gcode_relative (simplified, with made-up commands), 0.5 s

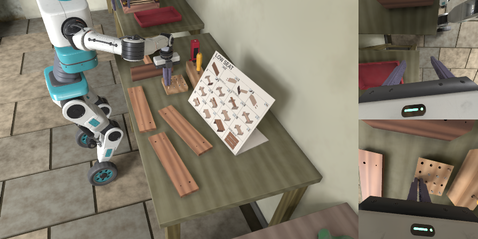R 437 -321 49, 0 0 -100, 100 -8 0, 6. L 419 340 219, 0 0 -100, -100 0 0, 86. Base. Camera -66 -1475 998, 32 64 -70, 90 -44 0

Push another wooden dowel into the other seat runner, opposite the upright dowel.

T1 G91 G1 X10.2 Y32.4 Z49.7 A0.0 B0.0 C0.0 S0.2
